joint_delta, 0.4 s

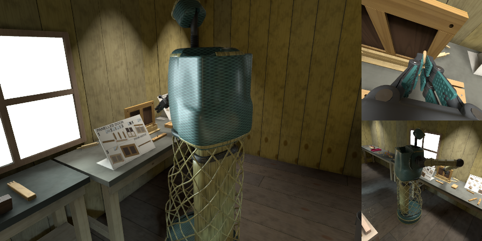R joints 105 42 46 119 16 41 101, 768 -119 233, 71 29 -64, 38 -93 -1, 7. Torso joints 819. Base. Camera -1017 830 738, 79 -53 -29, -57 -82 -4

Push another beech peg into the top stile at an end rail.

R401572591487252523581493 B500500500
